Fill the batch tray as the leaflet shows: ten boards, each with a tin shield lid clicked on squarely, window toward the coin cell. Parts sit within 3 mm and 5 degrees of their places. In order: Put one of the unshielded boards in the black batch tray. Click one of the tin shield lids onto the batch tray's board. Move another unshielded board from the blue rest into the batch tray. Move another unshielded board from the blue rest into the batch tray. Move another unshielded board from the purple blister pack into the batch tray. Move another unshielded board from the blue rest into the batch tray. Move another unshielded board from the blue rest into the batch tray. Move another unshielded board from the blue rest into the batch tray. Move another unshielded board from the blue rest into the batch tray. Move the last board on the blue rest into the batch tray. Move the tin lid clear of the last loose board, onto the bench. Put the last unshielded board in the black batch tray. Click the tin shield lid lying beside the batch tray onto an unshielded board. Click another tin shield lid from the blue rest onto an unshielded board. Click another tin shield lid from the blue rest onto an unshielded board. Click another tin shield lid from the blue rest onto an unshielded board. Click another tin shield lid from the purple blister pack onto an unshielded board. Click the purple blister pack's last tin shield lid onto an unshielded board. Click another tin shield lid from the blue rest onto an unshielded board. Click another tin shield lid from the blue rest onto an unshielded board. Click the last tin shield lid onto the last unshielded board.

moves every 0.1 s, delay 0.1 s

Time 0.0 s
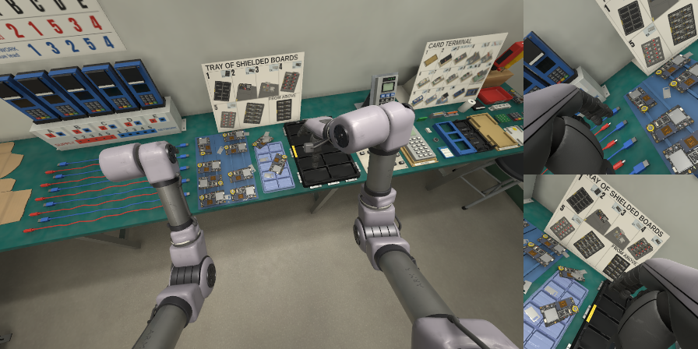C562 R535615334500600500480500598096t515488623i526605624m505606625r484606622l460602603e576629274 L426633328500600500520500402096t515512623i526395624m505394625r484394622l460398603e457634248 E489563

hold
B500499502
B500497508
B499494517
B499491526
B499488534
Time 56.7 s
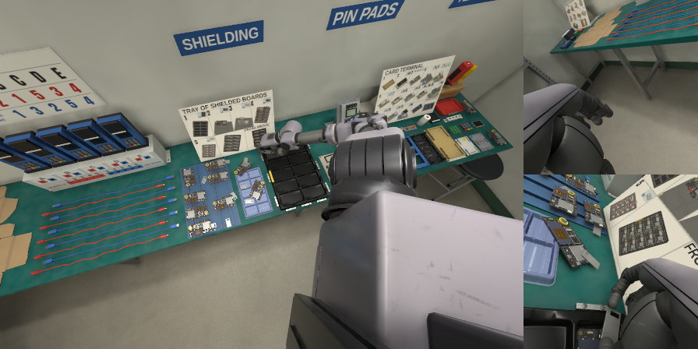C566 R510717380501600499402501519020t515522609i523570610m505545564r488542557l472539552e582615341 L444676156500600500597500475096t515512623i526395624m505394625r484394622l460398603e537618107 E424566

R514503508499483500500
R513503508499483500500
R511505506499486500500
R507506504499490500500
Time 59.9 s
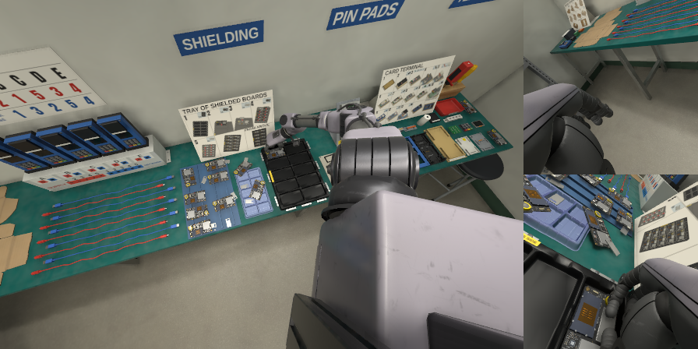C566 R517722385500600499400500492005t515530608i522555610m505544574r489540566l473537559e574616344 L443676156500600500597500475096t515512623i526395624m505394625r484394622l460398603e537618107 E424566

Rt500504500i499495500
Rt500506500
Rt500506500
Rt500505500i500499500
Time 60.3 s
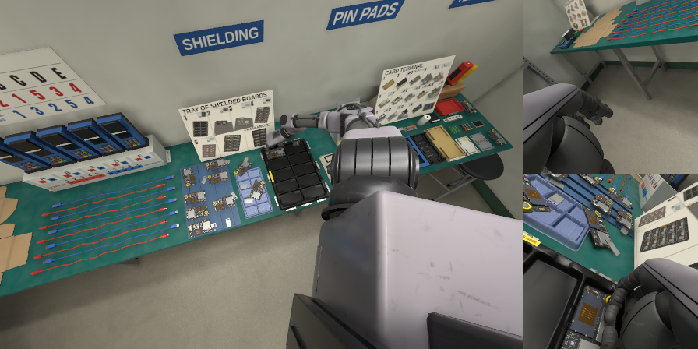C566 R517722385500600499400500492000t515536609i521551610m505544574r489540566l473537559e574616344 L443676156500600500597500475096t515512623i526395624m505394625r484394622l460398603e537618107 E424566

Rt500505500
R500502500t500505500
R500505500t500505499
R500507499t501502498i500497498m500500499
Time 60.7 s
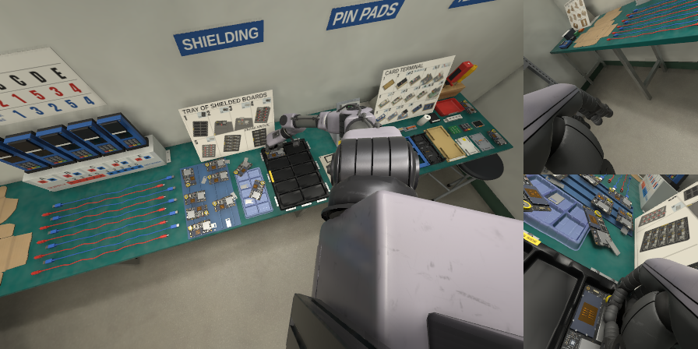C566 R516723385500600499400500492000t515541609i521551610m505544574r489540566l473537559e573617344 L444676156500600500597500475096t515512623i526395624m505394625r484394622l460398603e537618107 E424566

R502507498t501503498i500495497m500500497r500500498l500500498
R503509496r500500497
R503511495m500500497l500500497
R504512494m500500497r500500497
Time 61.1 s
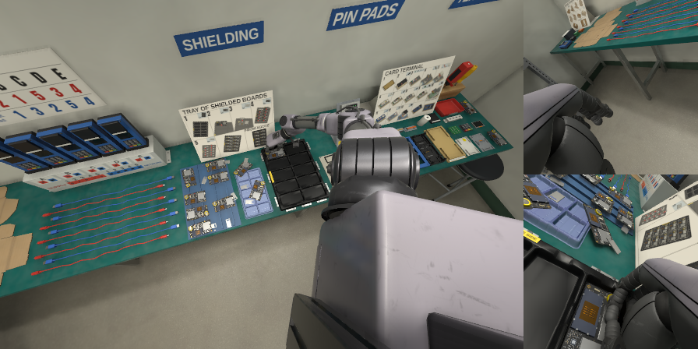C566 R516724385500600499400500492000t515540606i521549607m505544571r489540563l473537557e573618343 L444676156500600500597500475096t515512623i526395624m505394625r484394622l460398603e537618107 E424566

R505514493m500500497r500500497l500500498
R505515493m500500497l500500498
Rm500500497r500500497l500500498
hold
Rm500501498r500501498l500501498
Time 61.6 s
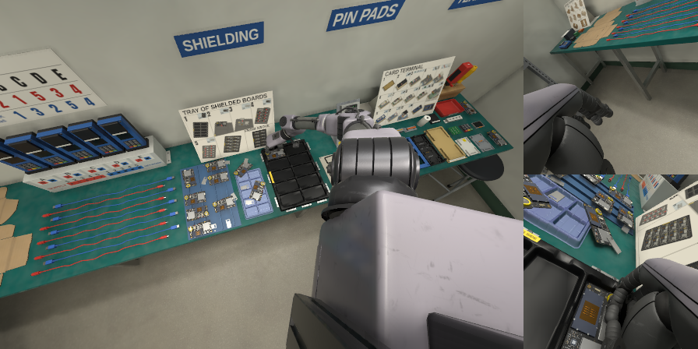C566 R516724385500600499400500491000t515540605i521549606m505544567r489540559l473537554e573619343 L443676156500600500597500475096t515512623i526395624m505394625r484394622l460398603e537618107 E424566

R505512494t501503501i500498501m500500499r500501500l500501499
R504508496t500499502i500503502m500500503r500500503l500500502
R502503498t500494503i501509503m500500506r500499506l500499505
R501498499t500493503i501511503m500500506r500499507l500499505
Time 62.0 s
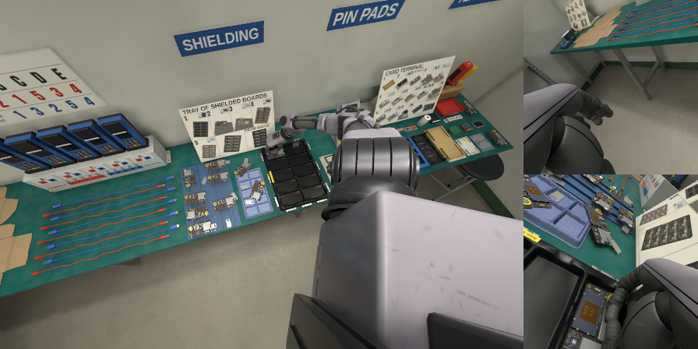C566 R517724385500600499400500491000t515540606i521551607m505544569r489541561l473538556e573618343 L443676156500600500597500475096t515512623i526395624m505394625r484394622l460398603e537618107 E424566

R500491500t500492503i501511503m500500506l500500504
R500484500t500494502i501508502
R500481501t500498501i500502501
R500481500i500499500
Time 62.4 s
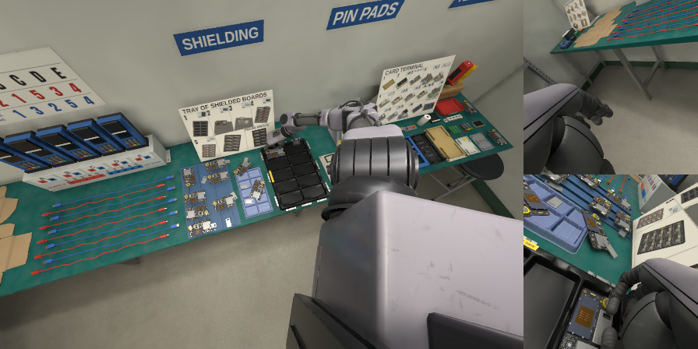C566 R517718385500600499400500492006t515531609i522562610m505544574r489540566l473538559e576611347 L444676156500600500597500475096t515512623i526395624m505394625r484394622l460398603e536618107 E424566

R499486500t500501500
Rt500501499
R500499499i500499500
hold
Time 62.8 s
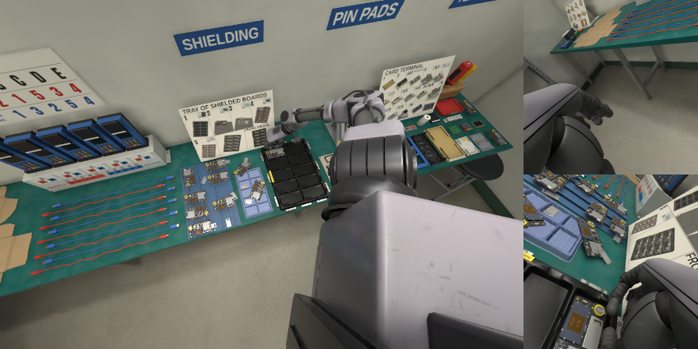C566 R516714385500600499400500492005t515533608i522561610m505544575r489540566l473538560e577607349 L443676156500600500597500475096t515512623i526395624m505394625r484394622l460398603e537618107 E424566

hold
R500507500501500500500t500496500i500504500
R500514499501499500500t500492500i501508500
R500518497t500490500i501510500
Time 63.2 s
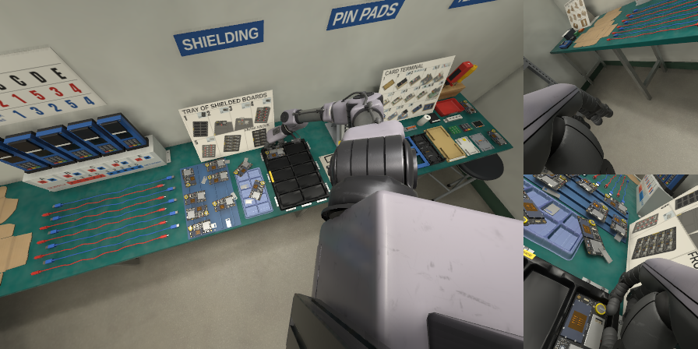C566 R517717385500600500400500491010t515529608i522564610m505544575r489540566l473538560e576610347 L444676156500600500597500475096t515512623i526395624m505394625r484394622l460398603e537618107 E424566

R501516497501499500500t500499501i500500499
R501510498t500499500i500500499
Rt500497500i500503500
Rt500492501i501508501
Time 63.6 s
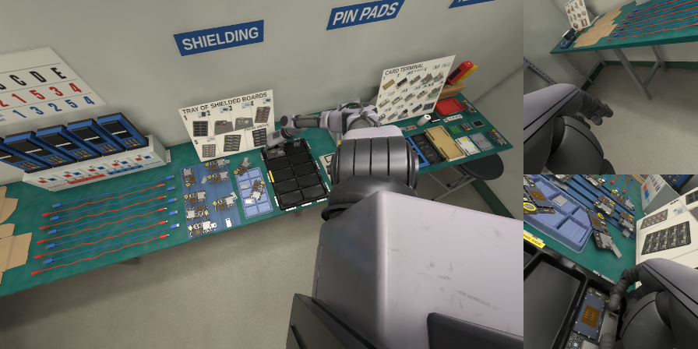C566 R517722384500600501400500490016t515525608i523568609m505544575r489540566l473538560e575615345 L444676156500600500597500475096t515512623i526395624m505394625r484394622l460398603e537618107 E424566

Rt500494501
Rt500497500
Rt500499499
hold
R500501500
R500504500
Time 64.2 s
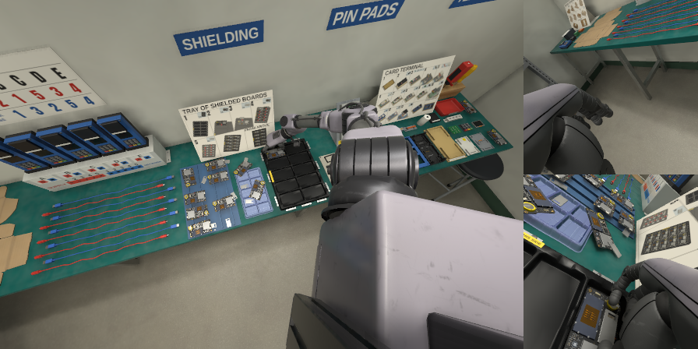C566 R517722384500600501400500490025t515519608i523574610m505544575r489540566l473538560e575615345 L443676156500600500597500475096t515512623i526395624m505394625r484394622l460398603e537618107 E424566

R500506500
R500505500
hold
hold
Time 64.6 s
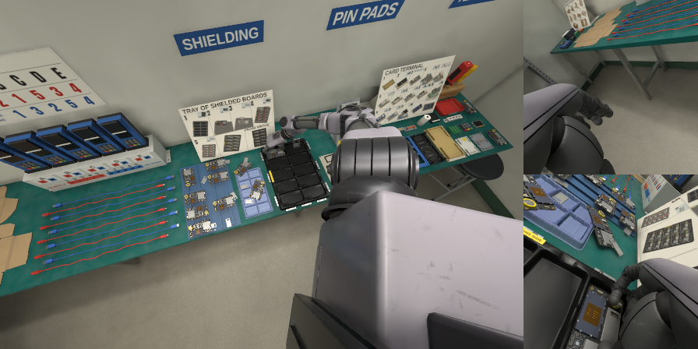C566 R517723384500600501400500490025t515519608i523574610m505544575r489540566l473538560e574617344 L443676156500600500597500475096t515512623i526395624m505394625r484394622l460398603e537618107 E424566

Rt500503500i500498500
Rt500506500i499495500
hold
Ri499495500
Rt500499500i500499500
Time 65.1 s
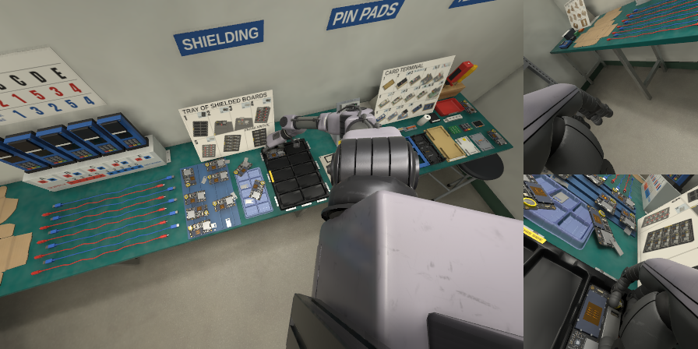C566 R517723384500600501400500490020t515522609i523570610m505544575r489540566l473538560e574617344 L443676156500600500597500475096t515512623i526395624m505394625r484394622l460398603e537618107 E424566

Rt501501499i500497499m500500498r500500498l500500498
Rt501503498i500497498m500500497r500500497
R500500500500499500500t501504499i500495499m500500497r500500497l500500497
Ri500497499
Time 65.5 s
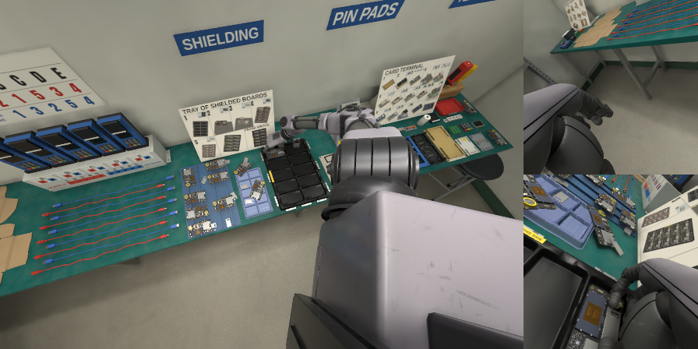C566 R517723384500600501401500490020t515522608i523570609m505544572r489540563l473538557e574617344 L444676156500600500597500475096t515512623i526395624m505394625r484394622l460398603e537618107 E424566

R500500500500499500500t500501500i500499500m500500501r500500501l500500501
Rt500499500i500501500m500500502r500500502
hold
Rt500498500i500502500
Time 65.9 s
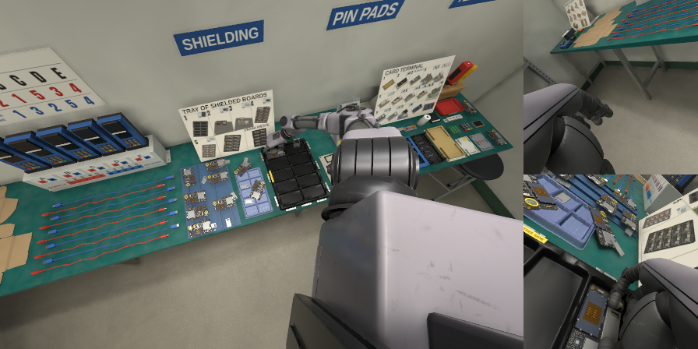C566 R517723384500600501401500489021t515521608i523571609m505544573r489540565l473538558e574617344 L444676156500600500597500475096t515512623i526395624m505394625r484394622l460398603e537618107 E424566

Rt500498500
Rt500499500i500502500
R500498500
R500496500t500503500i500499500m500500501r500500501l500500501
R499496502t500506500i499494500
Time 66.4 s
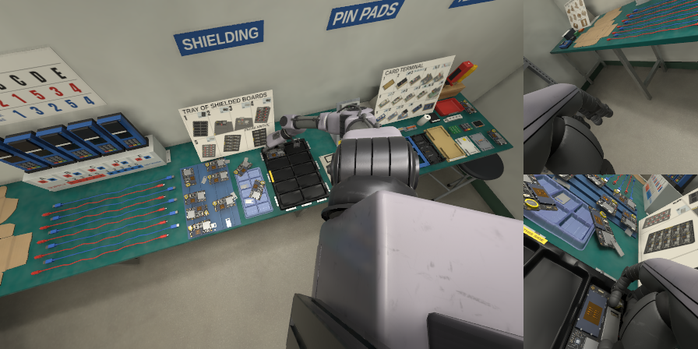C566 R517723384500600501401500489023t515520608i523572609m505544573r489540565l473538558e574616344 L444676156500600500597500475096t515512623i526395624m505394625r484394622l460398603e537618107 E424566

R498499504t500509500i499491500r500500501l500500501
R499500503499500500500t500510500i499489500
Ri499490500
Rt500505500i499495500
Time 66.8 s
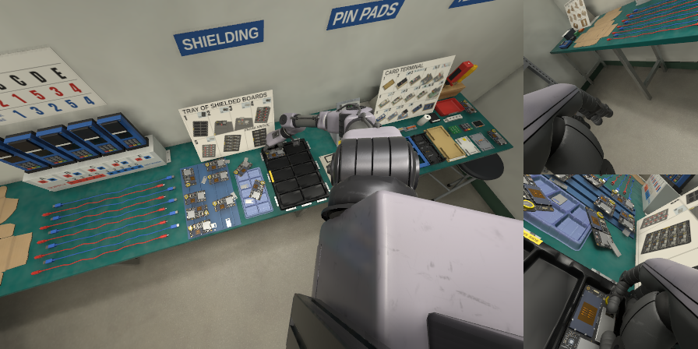C566 R516722385500600500401500489006t515531609i522560610m505544574r489540566l473538559e573616344 L443676156500600500597500475096t515512623i526395624m505394625r484394622l460398603e537618107 E424566

Rt500497500i499495500
Rt500499500i499495500
Rt500502500
Rt500505500i499495500
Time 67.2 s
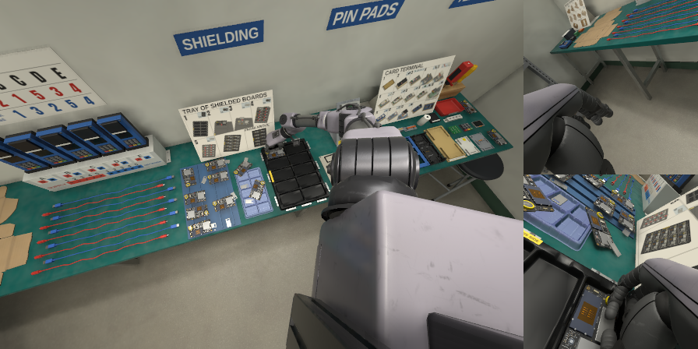C566 R516722385500600500401500489002t515531609i521554610m505544574r489540566l473538559e573616344 L444676156500600500597500475096t515512623i526395624m505394625r484394622l460398603e537618107 E424566

Rt500506500
Rt500505500i500497500
R500501500t500505500
R500504499t500505500
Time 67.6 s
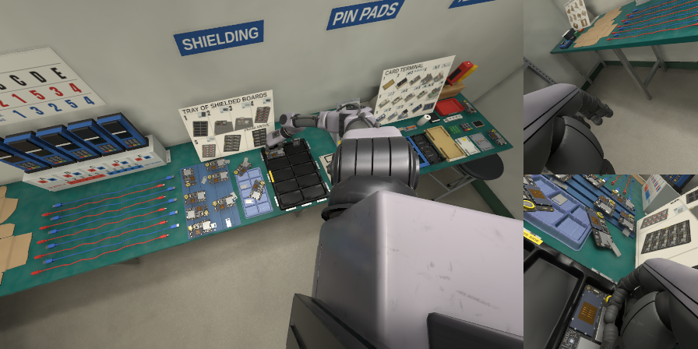C566 R516722385500600500401500489000t515538609i521550610m505544574r489540566l473538559e573617344 L444676156500600500597500475096t515512623i526395624m505394625r484394622l460398603e537618107 E424566

R501507499t500505500
R501508498t500501499i500498499
R502510496t501502499i500496498m500500498r500500498l500500499
R503512495t501503499i500496498m500500497r500500497l500500497
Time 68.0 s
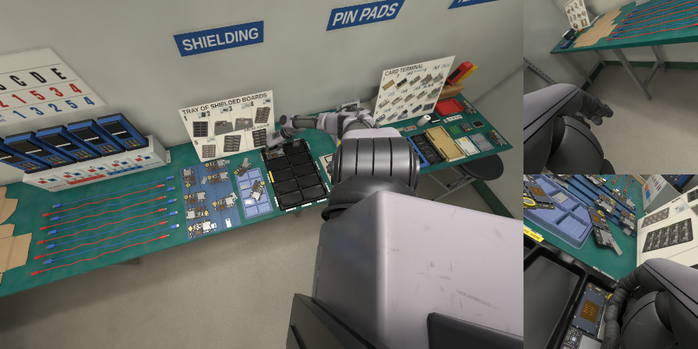C566 R516724385500600500401500489000t515540607i521549608m505544574r489540565l473538559e572618343 L443676156500600500597500475096t515512623i526395624m505394625r484394622l460398603e537618107 E424566

R504513494m500500497
R504515493m500500497r500500497l500500498
R505517492m500500497r500500497l500500498
hold
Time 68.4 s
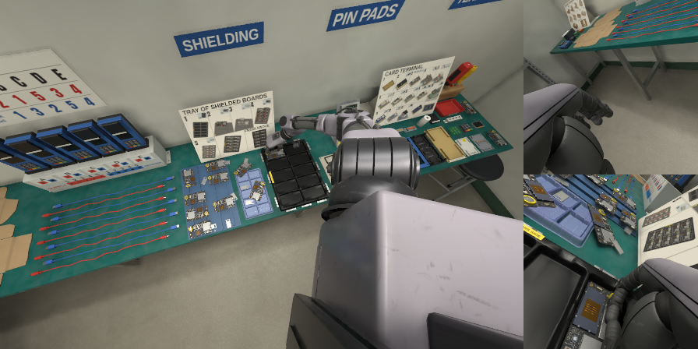C566 R516725385500600500401500488000t515540605i521549606m505544570r489540561l473538556e572619343 L443676157500600500597500475096t515512623i526395624m505394625r484394622l460398603e537618107 E424566

Rm500500497r500500497l500500498
hold
Rt501503501m500500498r500501498l500501498
R504511494t501501502i500500502m500500501r500500501l500501500
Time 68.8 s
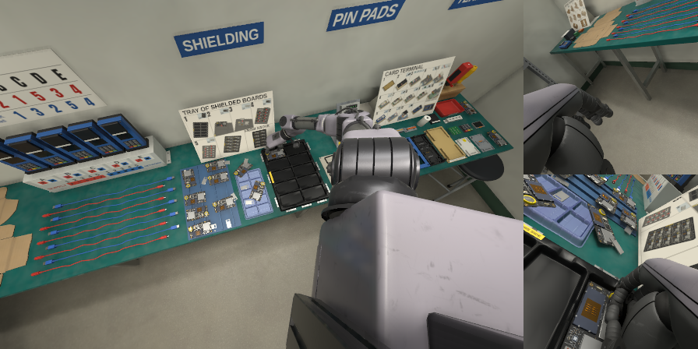C566 R516725385500600500401500488000t515540605i521549606m505544567r488541558l473538554e572619343 L443676157500600500597500475096t515512623i526395624m505394625r484394622l460398603e537618107 E424566

R503506496t500497503i500507503m500499505r500500505l500500504
R501501498t500494503i501511503m500499507r500499506l500499505
R500495500t500492504i501511504m500500506r500500506l500499505
R499487501t500492503i501510503
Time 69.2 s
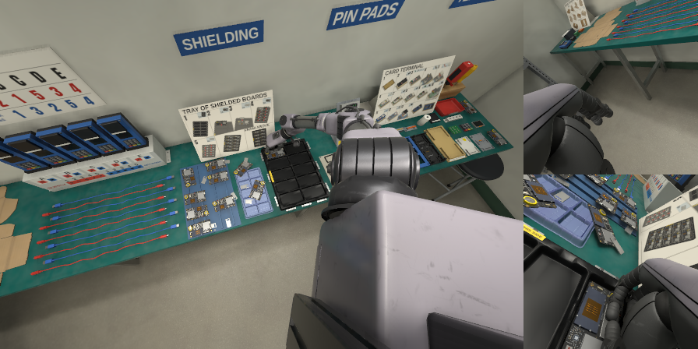C566 R517723385500600500401500489000t515535608i522558609m505543573r489540564l473537558e573617344 L444676156500600500597500475096t515512623i526395624m505394625r484394622l460398603e537618107 E424566

R499481502t500496501i500504501
R500480501t500499500i500501500
R499482499t500501500i500498500
R499489499
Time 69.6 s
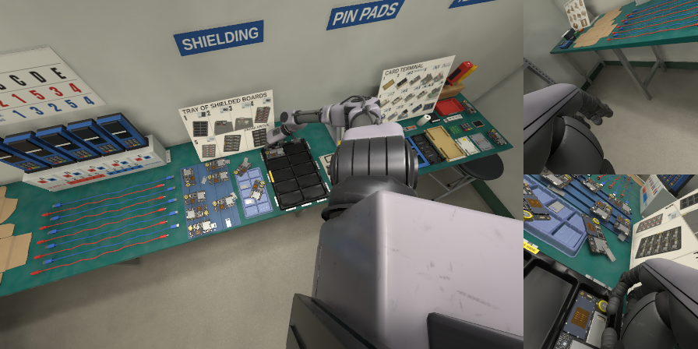C566 R516715385500600500401500489006t515532609i522561610m505544574r489540566l473537560e576608348 L444676156500600500597500475096t515512623i526395624m505394625r484394622l460398603e536618107 E424566

hold
hold
hold
R500500500
R500501500t500501500i500498500
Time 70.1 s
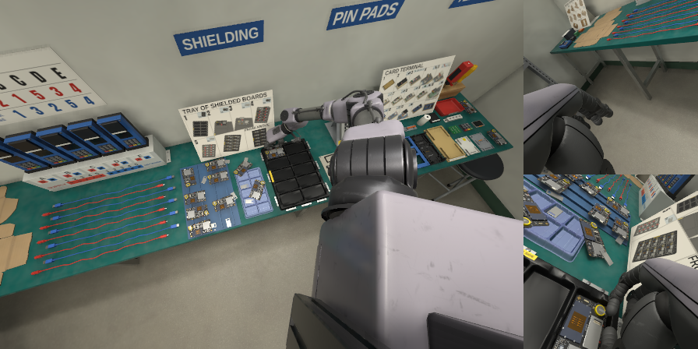C566 R516714385500600500401500489004t515533609i522560610m505544574r489540566l473537560e577607349 L443676156500600500597500475096t515512623i526395624m505394625r484394622l460398603e537618107 E424566

R500508500t500500499i500499500
R499515500t501503498i500497498m500500499r500500499l500500499
R499518499t500501500i500498500m500499500r500499500l500501500
R499517500t500499500i500499500m500500501
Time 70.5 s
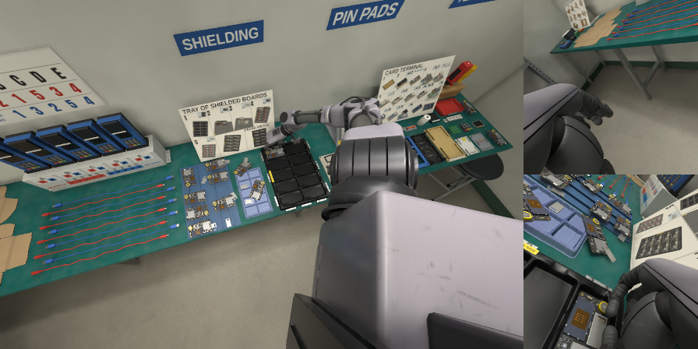C566 R516720385500600500401500489001t516534608i522557609m505543574r489540566l473538559e575614346 L443676156500600500597500475096t515512623i526395624m505394625r484394622l460398603e537618107 E424566

R500511500t500501500i500498500m500500499r500500499l500500499
Rt500501500i500499500m500501500r500501500l500499500
Rt500501500
Rt500503499i500497499m500500499r500500499l500500499
Rt500502500i500497500m500499500r500499500l500501500
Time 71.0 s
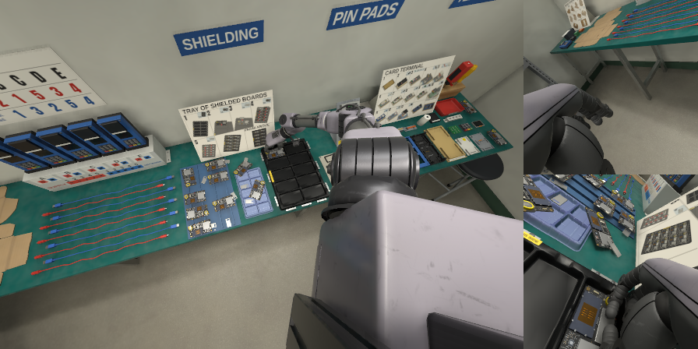C566 R516722385500600500401500489000t516535608i522556609m505544574r489540566l473537559e573617344 L444676156500600500597500475096t515512623i526395624m505394625r484394622l460398603e537618107 E424566

Rt500504501i500496501
Rt500503501i500496501m500500501r500500501l500500501
Rt500504500
Rt500504500
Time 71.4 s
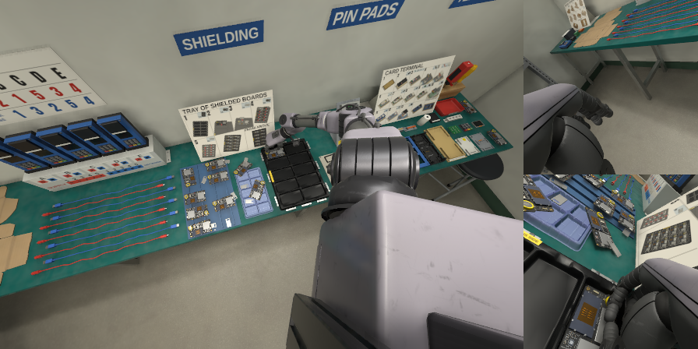C566 R516722385500600500401500489000t516539608i521551610m505543574r489540566l473538559e573617344 L443676156500600500597500475096t515512623i526395624m505394625r484394622l460398603e537618107 E424566

R500501500t500502500
R500504500t500502499i500496498m500500499r500500499l500500499
R500506500m500500497r500500497l500500498
R500504500l500500497
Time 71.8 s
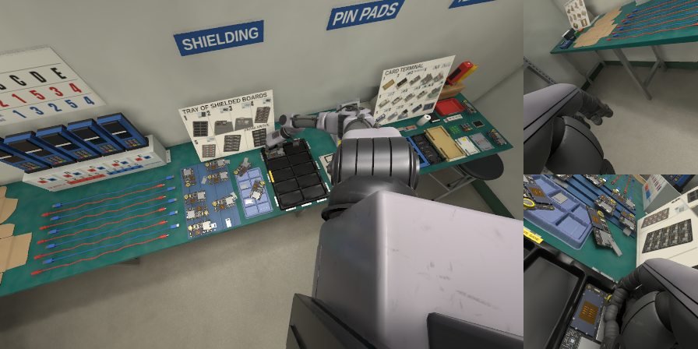C566 R516723385500600500401500489000t515540608i521550609m505543573r489540565l473538559e572618344 L444676156500600500597500475096t515512623i526395624m505394625r484394622l460398603e537618107 E424566

Rt501503499i500496498m500500497r500500497
R501502499t501504499m500500497r500500497l500500498
R502502498m500500497l500500498
R503502498m500500497r500500497l500500498
R504502497m500500497l500500498
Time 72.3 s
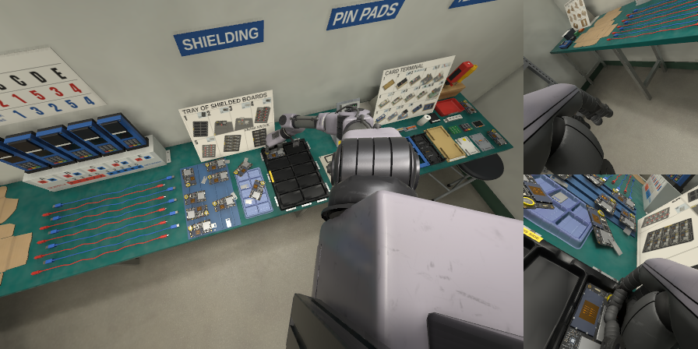C566 R516724385500600500401500489000t515540608i521550609m505544569r489540561l473538555e572618344 L443676156500600500597500475096t515512623i526395624m505394625r484394622l460398603e537618107 E424566

Rt501504498m500500497r500501498l500501498
hold
R501498499t501501499i500499499m500500501r500500501l500500501
R501493499t500496500i500506500m500500505r500499505l500499504
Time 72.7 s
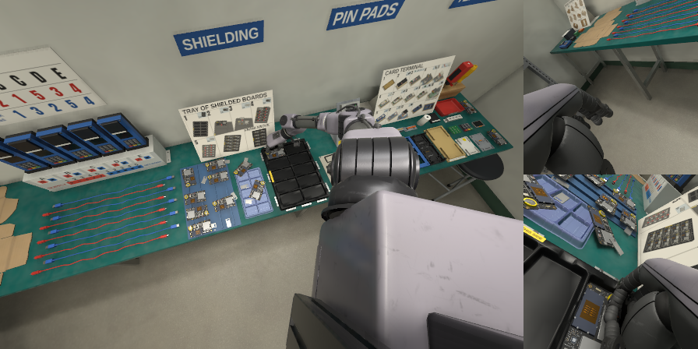C566 R517723385500600500401500489000t515540608i521550609m505544566r488541559l473538553e573617344 L443676156500600500597500475096t515512623i526395624m505394625r484394622l460398603e537618107 E424566

R501486500t500493500i501510500m500500506r500499506l500499505
R500482501m500500506r500500506l500500505
R500482501m500500504
R499486500
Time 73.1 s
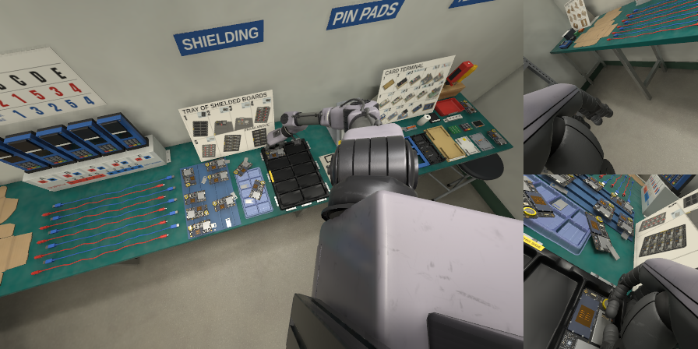C566 R517717385500600500401500489002t515534608i522559609m505543573r489540565l473538559e577609348 L444676156500600500597500475096t515512623i526395624m505394625r484394622l460398603e537618107 E424566

R499491499
hold
hold
hold
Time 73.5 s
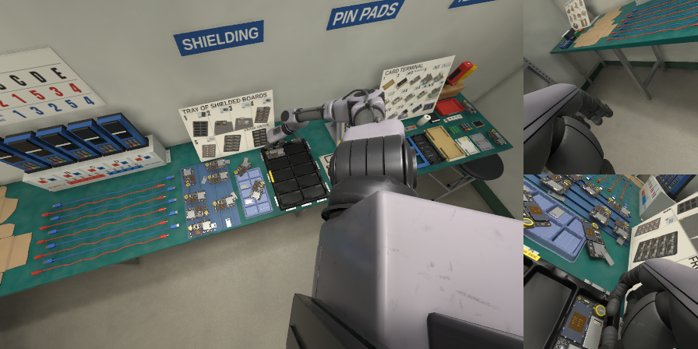C566 R517714384500600500401500489003t515533608i522560609m505543574r489540566l473538560e577606349 L444676156500600500597500475096t515512623i526395624m505394625r484394622l460398603e537618107 E424566

R498494499
R494489497500502500500
R488492494500507500500
R484499490500512500500
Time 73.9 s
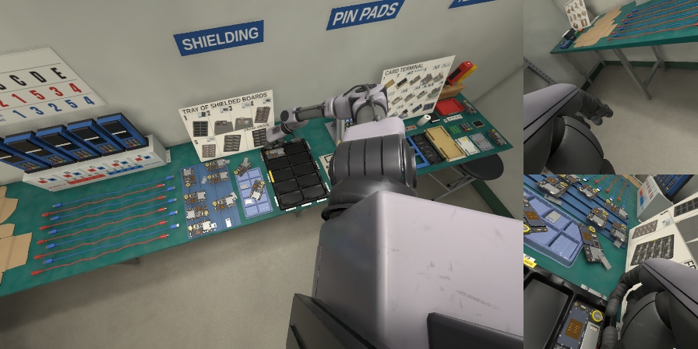C566 R514711383500600500400500493003t515533608i522560609m505543574r489540566l473538560e578603351 L444676156500600500597500475096t515512623i526395624m505394625r484394622l460398603e537618107 E424566

R481502488500514500500
R480500489500514501500
R479500489501515501500
R480501489501517500500
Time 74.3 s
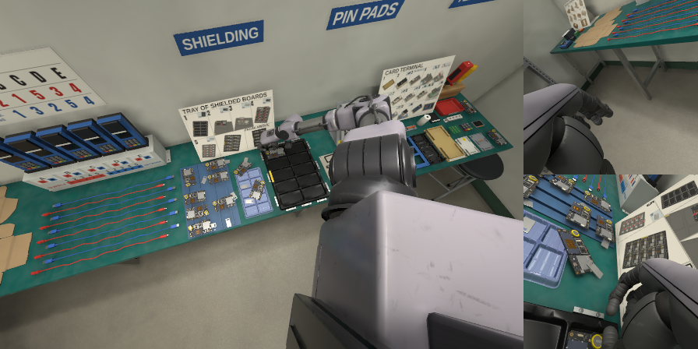C566 R506711379500600500401501514003t515533608i522560609m505543574r489540566l473538560e583611343 L443676156500600500597500475096t515512623i526395624m505394625r484394622l460398603e537618107 E424566

R479503488501518500500
R476503488501520501500t500497500i500503500
R471504485501525501500t500494500i500507500
R466505481500530500500t500491501i501509500
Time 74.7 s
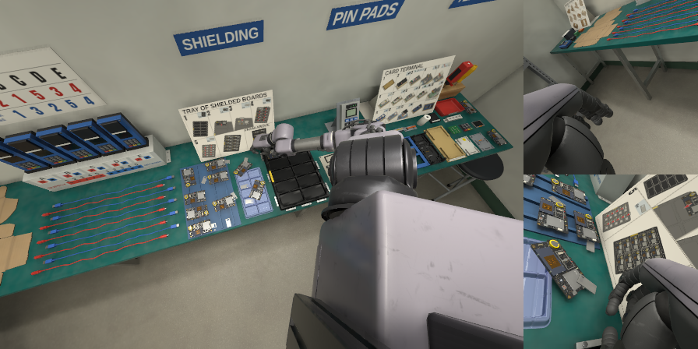C566 R496713373500600500410500544007t515530608i522563609m505543574r489540566l473538560e582626330 L444676156500600500597500475096t515512623i526395624m505394625r484394622l460398603e537618107 E424566

R463505480500532500500t500489502i501510500
R460505479501533500500t500489501i501511500
R458505477501532500500t500491500
R456505476501529500500t500496499
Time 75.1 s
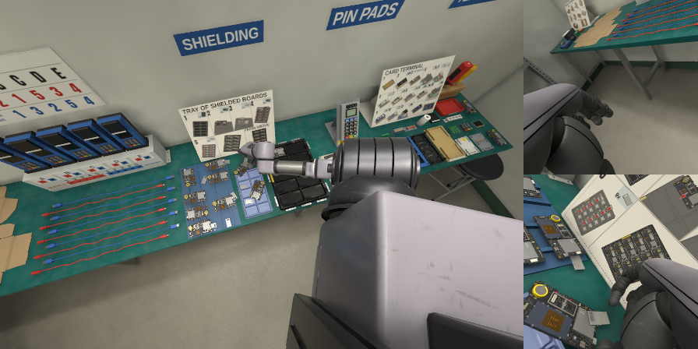C566 R479714364500600500440500580027t515517609i524576610m505543574r489540566l473538560e565644311 L444676156500600500597500475096t515512623i526395624m505394625r484394622l460398603e537618107 E424566

R455505475501526500500
R454503474500521499500
R455498473500514499500
R458494474500512500500
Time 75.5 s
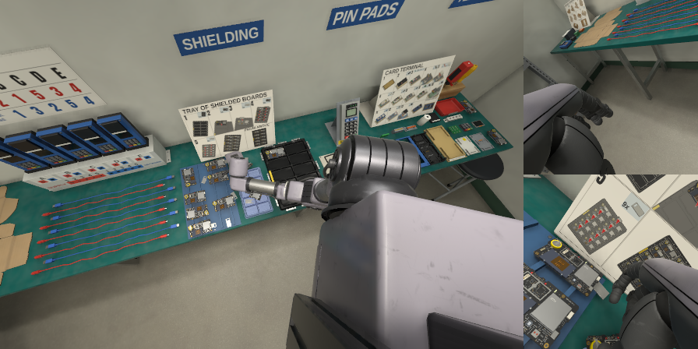C566 R460715354500600500467500595029t515516608i524577610m505543574r489540566l473538560e541652296 L443676156500600500597500475096t515512623i526395624m505394625r484394622l460398603e537618107 E424566

R459493474500514500500
R466498478500513499500
R477507486500508500500
R489511493500504500500
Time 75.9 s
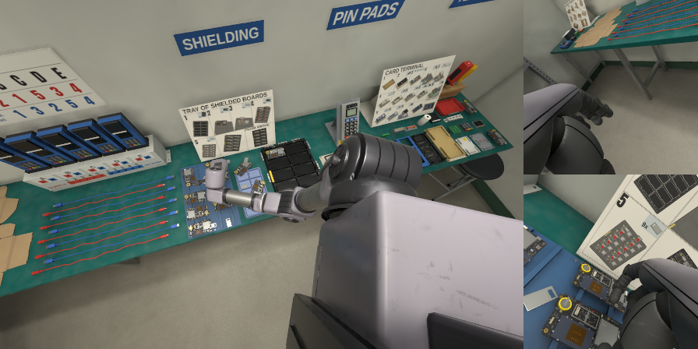C566 R445715345500600500484500599029t515516608i524577610m505543574r489540566l473538560e523650288 L443676156500600500597500475096t515512623i526395624m505394625r484394622l460398603e537618107 E424566

R497507498
R500502500
hold
hold
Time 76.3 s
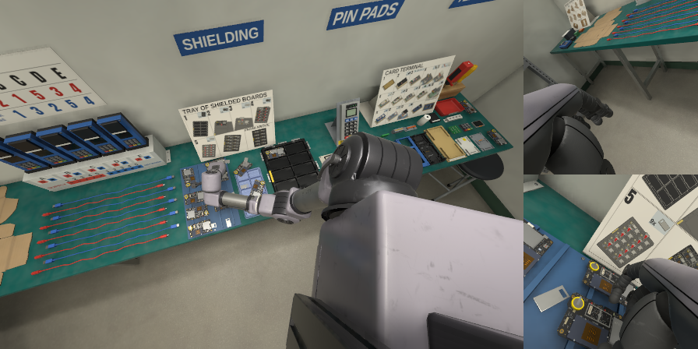C566 R445717344500600500485500599029t515516608i524577610m505543574r489540566l473538560e522650288 L444676156500600500597500475096t515512623i526395624m505394625r484394622l460398603e537618107 E424566

hold
R500507500
R499515500499501499500
R499515500
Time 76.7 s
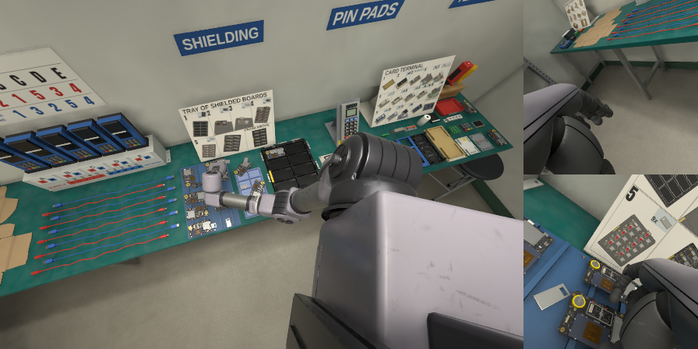C566 R445720344501600499486501599029t515516608i524577610m505543574r489540566l473538560e520650288 L444676156500600500597500475096t515512623i526395624m505394625r484394622l460398603e537618107 E424566

R499511500500500500500
R501506500
hold
hold
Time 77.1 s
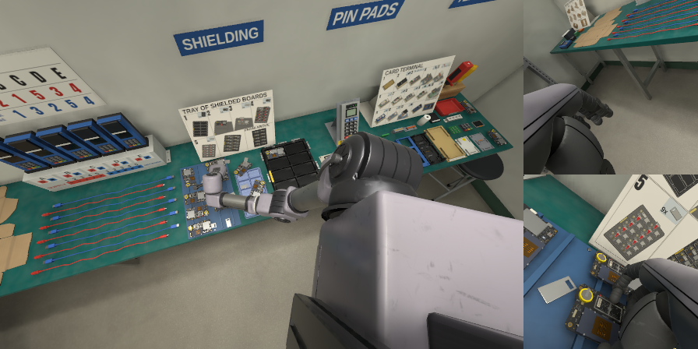C566 R444723344501600499486501599029t515516608i524577609m505543574r489540566l473538560e519649288 L443676156500600500597500475096t515512623i526395624m505394625r484394622l460398603e537618107 E424566

Rt500504500i500499500
Rt500507500i499495500
hold
Rt500501500i500499500
Rt501503499i500498499m500500499r500500498l500500499
Rt501504499i500496499m500500497r500500497l500500497
Rt501505499r500500497
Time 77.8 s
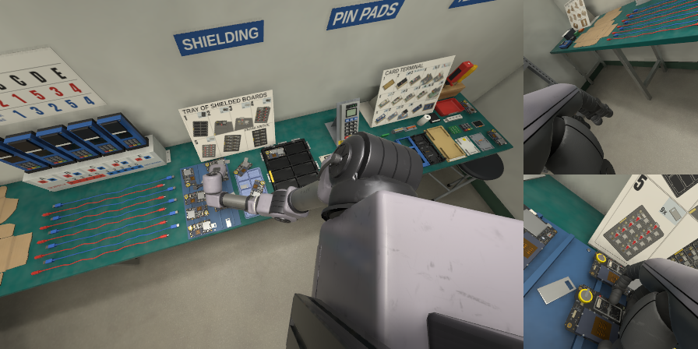C566 R445722344501600499486501599025t515519609i524576609m505543573r489540565l473538559e519649288 L443676156500600500597500475096t515512623i526395624m505394625r484394622l460398603e537618107 E424566

R500497500m500500497r500500497l500500497
R500491500m500500497r500500497l500500498
R500485500m500500497r500500497l500500498
R500483500
